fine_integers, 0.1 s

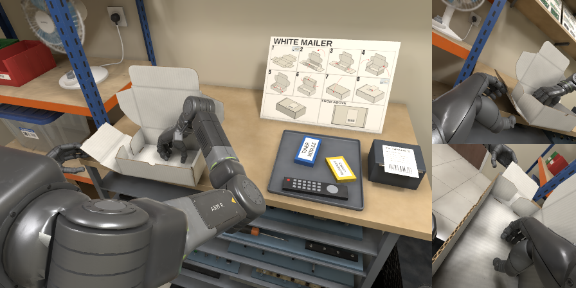R 502 -10 867, 1 0 -100, 2 100 0, 44, tips 15 17 124, 21 75 125, 4 77 125, -13 78 122, -27 80 109. L 387 251 899, 36 -90 -23, -90 -28 -33, 52, tips 15 -13 124, 20 -80 125, 4 -80 125, -13 -81 122, -28 -82 110. Base. Camera -97 -415 1470, 72 31 -62, 34 -94 -7
50157,-1000,86677,385,31297,58,4390,1527,1707,12352,2059,7483,12456,436,7710,12473,-1255,7788,12182,-2729,8039,10910,38651,25096,89937,15330,-14809,15417,5178,1518,-1340,12398,2046,-8009,12486,411,-8026,12504,-1272,-8053,12201,-2797,-8227,10955,0,0,0

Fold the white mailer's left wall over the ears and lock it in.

49955,-1255,85261,389,31372,10,4514,1542,1734,12458,2086,7667,12566,440,7719,12490,-1252,7766,12183,-2715,7970,10900,39397,24239,91770,13522,-17670,15564,5202,1530,-1380,12370,2151,-8032,12584,413,-8035,12503,-1269,-8070,12203,-2792,-8242,10952,0,0,1
